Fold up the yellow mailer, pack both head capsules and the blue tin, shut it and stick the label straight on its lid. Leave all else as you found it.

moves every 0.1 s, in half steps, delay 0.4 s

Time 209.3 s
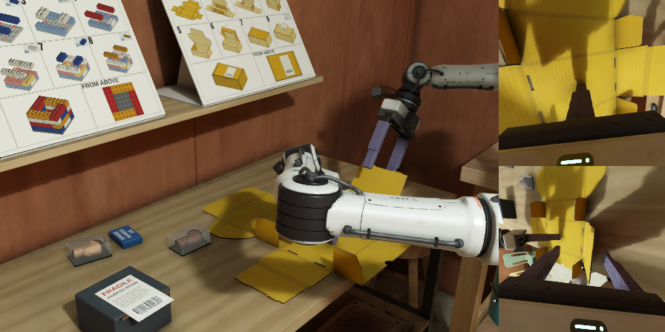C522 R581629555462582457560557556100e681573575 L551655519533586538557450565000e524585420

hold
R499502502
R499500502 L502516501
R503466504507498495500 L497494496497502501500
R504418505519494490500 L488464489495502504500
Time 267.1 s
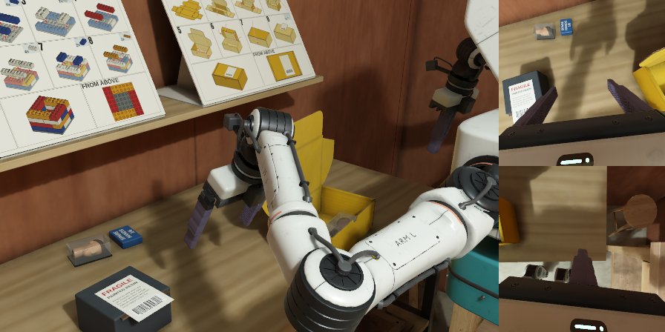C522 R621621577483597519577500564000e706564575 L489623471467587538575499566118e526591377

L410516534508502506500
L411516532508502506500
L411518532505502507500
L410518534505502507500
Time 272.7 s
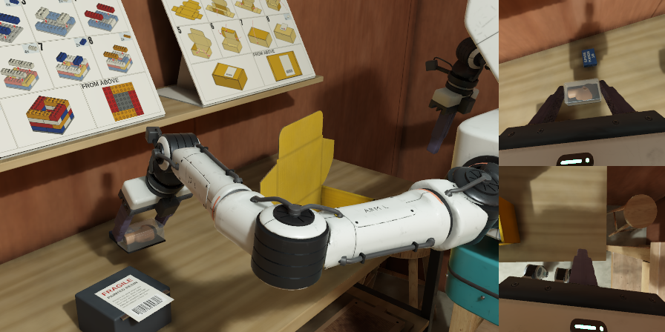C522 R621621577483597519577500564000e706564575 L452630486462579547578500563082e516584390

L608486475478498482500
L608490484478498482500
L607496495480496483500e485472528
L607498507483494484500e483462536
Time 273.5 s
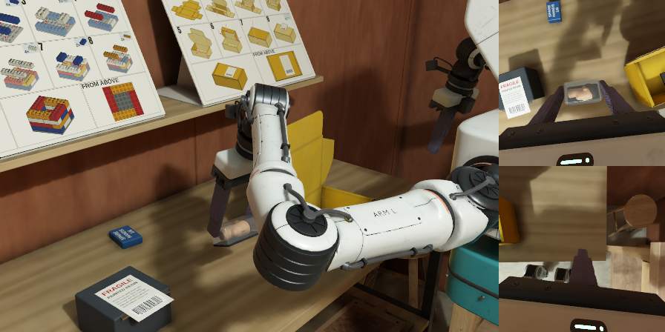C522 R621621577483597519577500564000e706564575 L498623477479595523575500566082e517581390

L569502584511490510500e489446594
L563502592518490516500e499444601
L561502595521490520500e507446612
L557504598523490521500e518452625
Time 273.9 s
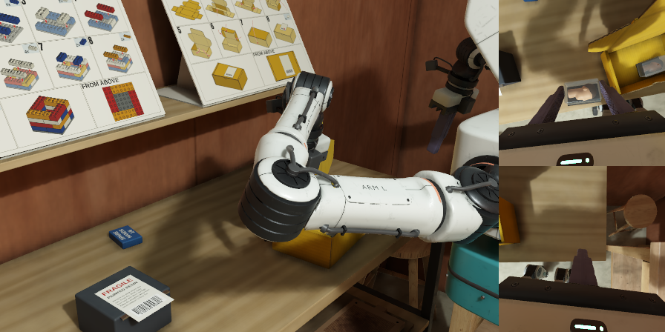C522 R621621577483597520577500564000e706564575 L520623484484598515571501571082e512571403

L544506602522490523500e529460630
L532508607523490526500e541470632
L531510609521492525500e554482634
L535518604518494521500e558496626
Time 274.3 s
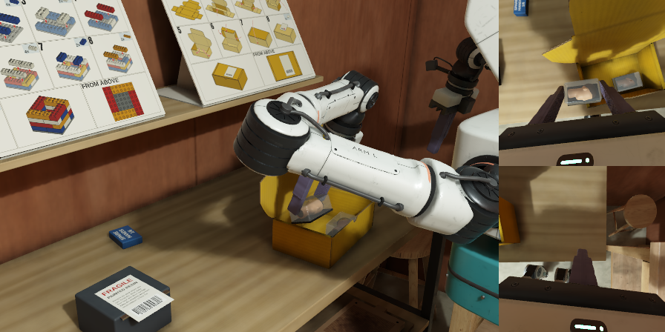C522 R621621577483597520577500564000e706564575 L536623507468592525564501577082e512556434

L522546575512498515500e541518594
L503572542507500508500e518538559
L495568518e503538533
L499554506e499530520
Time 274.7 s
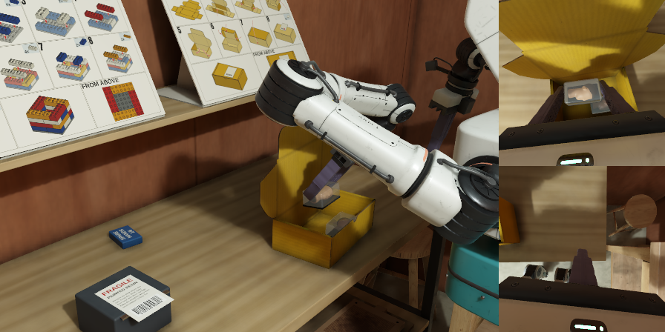C522 R621621577483597520577500564000e706564575 L542625527452581534558501581082e520552457

L502548501e499526515
L500546500e498524512
L500534500
L500522500
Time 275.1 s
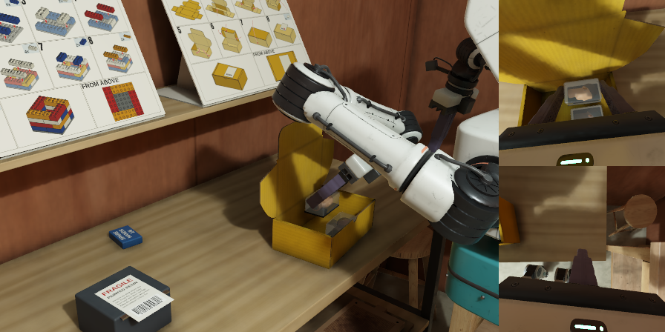C522 R621621577483597520577500564000e706564575 L544638538445575537557501582082e526558472

hold
L500502500502500501507
hold
hold
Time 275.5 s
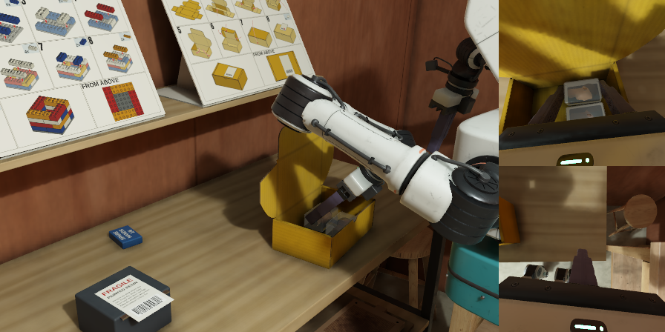C522 R621621577483597519577500564000e706564575 L545647538445575538557500582082e526563475

hold
hold
hold
hold
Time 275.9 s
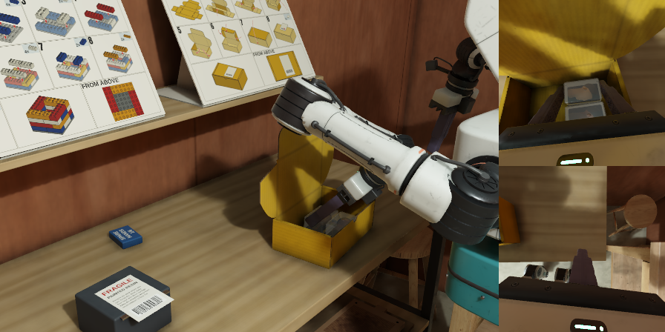C522 R621621577483597519577500564000e706564575 L544648538445574538557500582082e526564476

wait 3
L505448496498500499500
L509400487497500496500
L505404464493502492500e483442437
L494432438488506485500
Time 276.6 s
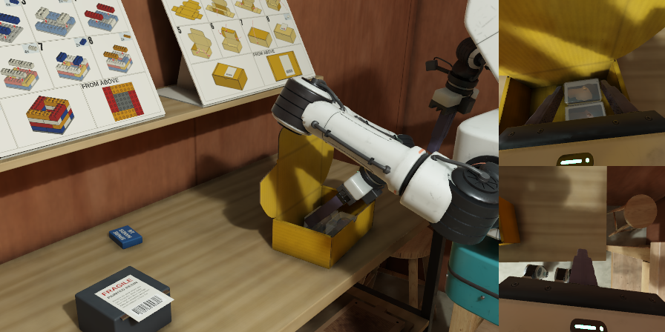C522 R621621577483597519577500564000e706564575 L544648538445574538557500582089e526564476

L475458410483508477500
L459478388478508473500
L446490384476508472500
L438496391475510474500e463544343
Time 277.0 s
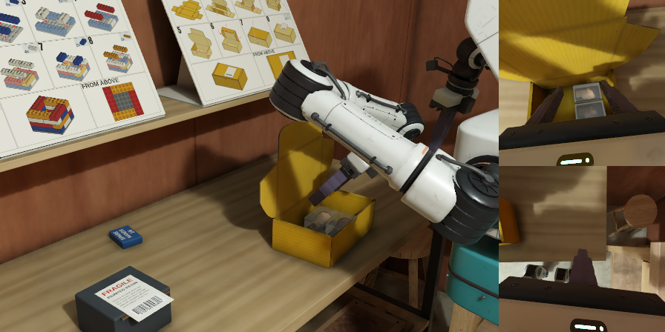C522 R621621577483597519577500564000e706564575 L545629530451580535559500581089e522553462

L433498395476512476500e484546358
L430498397478512477500
L425500406483510484500
L417502421492510494500
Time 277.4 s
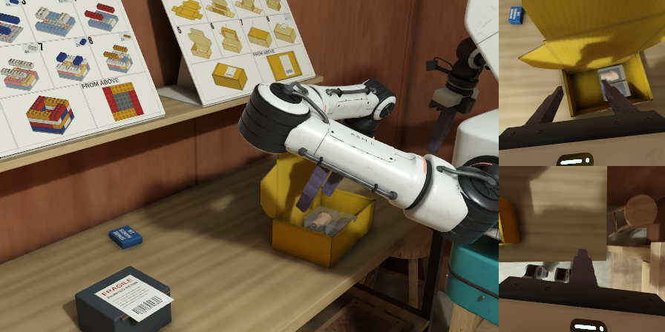C522 R621621577483597519577500564000e706564575 L534626506472593524565500576089e511560428

L397504446503508506500
L378506470511506513497
L378510495514506516500
L385512516517504520500
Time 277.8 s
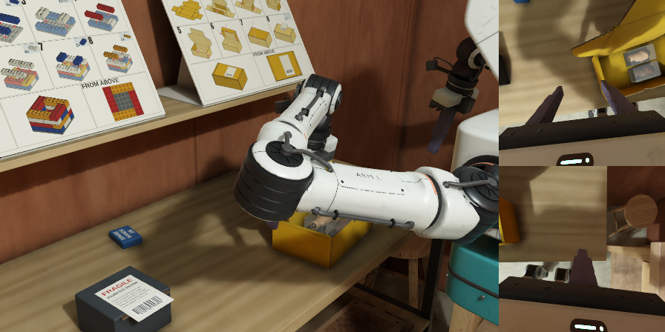C522 R621621577483597519577500564000e706564575 L521625488485597517571499571089e511569407

L388516534520502522500
L386520544521502520500
L387524551521502520500
L391526558519502519500e490496519
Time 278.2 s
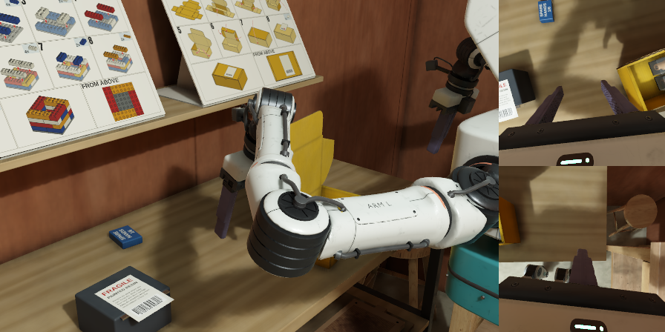C522 R621621577483597519577500564000e706564575 L496626483478594527575499566087e515580392

L395526562517502516500e482488538
L397524563513500514500e476484558
L400526565511500510500e474488570
L403524564509500509500e477496574
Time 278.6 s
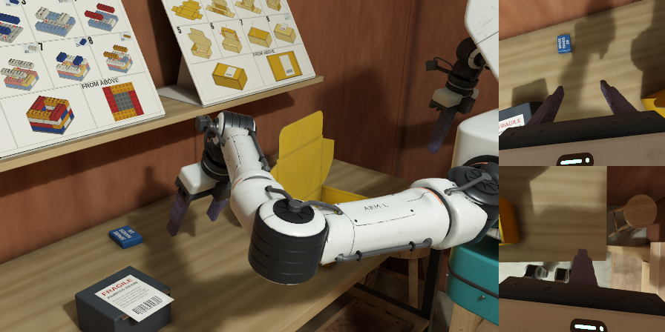C522 R621621577483597520577500564000e706564575 L472631492466585541576499565086e515582392

L421522551507500508500
L444516538505500507500
L471508521504500505500
hold
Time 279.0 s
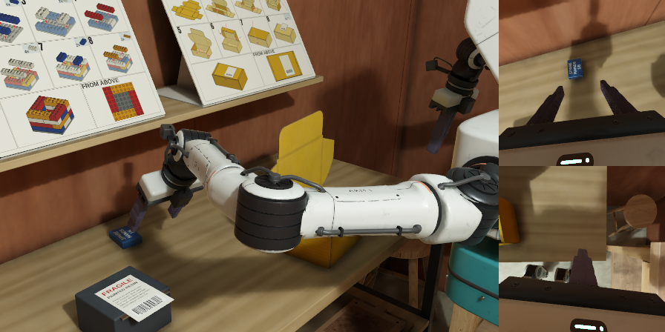C522 R621621577483597520577500564000e706564575 L450636506460578549577499564086e510579404

L497502501
hold
L498506504
L491524513
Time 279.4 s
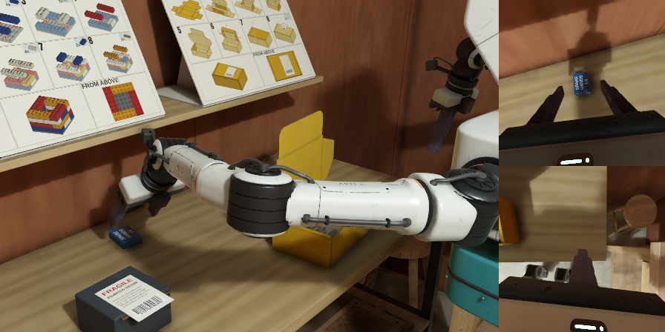C522 R621621577483597520577500564000e706564575 L439638513458574552577499564086e507580415

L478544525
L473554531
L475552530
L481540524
